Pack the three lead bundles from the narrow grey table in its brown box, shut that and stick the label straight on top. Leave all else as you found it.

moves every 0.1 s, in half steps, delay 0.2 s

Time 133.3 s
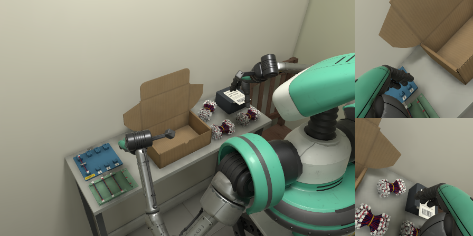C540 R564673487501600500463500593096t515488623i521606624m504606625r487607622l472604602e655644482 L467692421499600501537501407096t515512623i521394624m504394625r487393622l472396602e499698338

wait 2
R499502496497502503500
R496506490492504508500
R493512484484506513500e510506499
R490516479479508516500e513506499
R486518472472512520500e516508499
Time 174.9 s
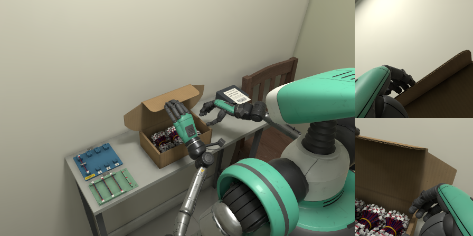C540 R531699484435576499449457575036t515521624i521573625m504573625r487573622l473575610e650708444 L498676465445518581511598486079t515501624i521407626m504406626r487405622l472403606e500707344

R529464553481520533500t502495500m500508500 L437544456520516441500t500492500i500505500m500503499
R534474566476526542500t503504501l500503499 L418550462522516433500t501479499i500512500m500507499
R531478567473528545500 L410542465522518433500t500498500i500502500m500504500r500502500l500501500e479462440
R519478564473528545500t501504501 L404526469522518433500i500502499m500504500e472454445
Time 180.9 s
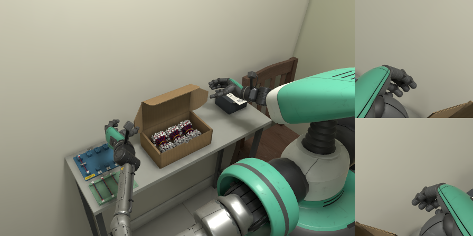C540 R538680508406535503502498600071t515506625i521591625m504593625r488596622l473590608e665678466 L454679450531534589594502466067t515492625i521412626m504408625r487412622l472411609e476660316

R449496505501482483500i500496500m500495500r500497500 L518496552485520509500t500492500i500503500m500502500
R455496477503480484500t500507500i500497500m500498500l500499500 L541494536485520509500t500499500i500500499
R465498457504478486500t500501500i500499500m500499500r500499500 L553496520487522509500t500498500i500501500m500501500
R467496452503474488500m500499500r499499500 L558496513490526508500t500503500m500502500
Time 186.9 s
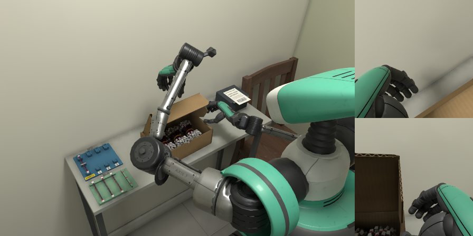C540 R531700489425562523485451586031t517525624i521571626m504572625r487572622l472574609e654704449 L498657475501600499558498418046t515483624i521423625m504423625r487422622l473421609e483654390

Rt496491501
Rt496490501
L499500502
Rt496489501
L499500502
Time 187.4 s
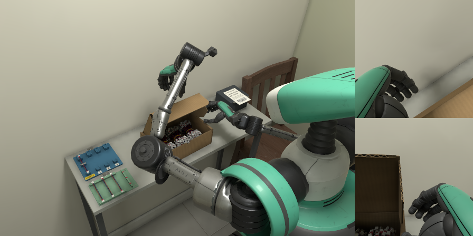C540 R531700489425562523485451586031t516525624i521571626m504572625r487572622l472574609e654704449 L499657475501600499558498419046t515483624i521423625m504423625r487422622l473421609e483654390

Rt496489501
Rt496488501
hold
Rt495487501 L503506497502500501500
L514520484506498505500e488514479
L520536476512498508500
Rt495487500 L520544476510498507500
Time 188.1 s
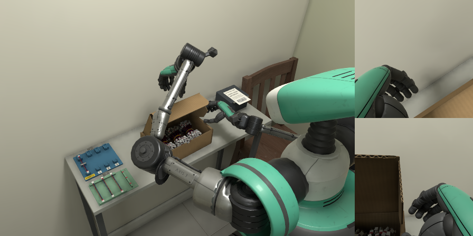C540 R531700489425562523485450586032t516524624i521571626m504572625r487572622l472574609e654704449 L499657475501600499558499419046t515483624i521423625m504423625r487422622l473421609e483654390

Rt495487500 L515548483507500503500
Rt495486500 L509546491504500502500
L503546497502500501500
Rt495486501 L500546500503500503500
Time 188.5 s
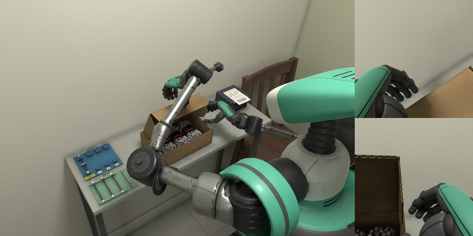C540 R531700489425562523485450586033t515523624i521571626m504572625r487572622l472574609e654704449 L502666471496600506559508419046t515483624i521423625m504423625r487422622l473421609e480660384

L500548500506500505500
L498548499512500508500
L502548496517500512500t501498500
Rt496486501 L504548491523500517500
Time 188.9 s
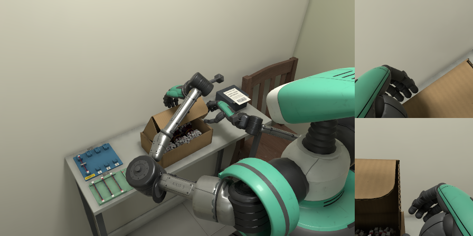C540 R531700489425562523485450586034t515523624i521571626m504572625r487572622l472574609e654704449 L503676471493599510559512420047t515485624i521423625m504423625r487422622l473421609e480665381

L511548485529500522500e489528453
L514544478533500524500t501497500
L515540476533500524500
L514538478532500521500t500497500
